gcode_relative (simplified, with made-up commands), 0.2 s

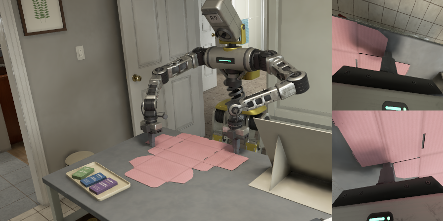R 586 -133 873, 7 1 -100, 0 100 1, 0. L 419 256 872, 0 2 -100, 0 100 2, 0. Base. Camera 1630 1032 1561, -67 -67 -31, -68 72 -9

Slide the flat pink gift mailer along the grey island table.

T1 G91 G1 X-8.8 Y-21.6 Z-0.5 A-0.7 B2.5 C0.1 S0.0
T2 G91 G1 X-10.9 Y-22.7 Z0.0 A-0.3 B-0.4 C0.2 S1.5
